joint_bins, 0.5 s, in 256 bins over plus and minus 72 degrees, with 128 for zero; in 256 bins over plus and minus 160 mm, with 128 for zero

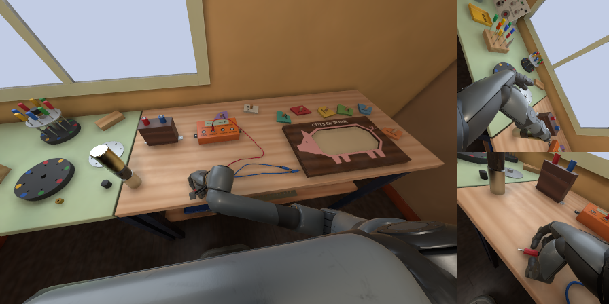R joints 14 26 -62 118 9 -67 57, 385 79 -1, -19 25 -95, 92 39 -8, 8, tips 17 29 108, 25 63 109, 6 44 75, -13 41 67. L joints -39 31 71 118 -80 69 -115, 322 514 358, 77 -61 -18, -50 -76 41, 96, tips 17 13 122, 29 -106 123, 6 -107 125, -18 -107 121. Torso joints 757. Base. Head -9 53. Camera 123 -12 601, 59 -9 -80, -16 -99 0

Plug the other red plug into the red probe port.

128 128 128 128 128 129 128 7 128 131 128 128 124 128 128 128 128 128 128 128 128 128 128 128 128 128 128 255 128 128 128 128 128 128 128 128 128 128 128 128 128 128 128 128 128 128
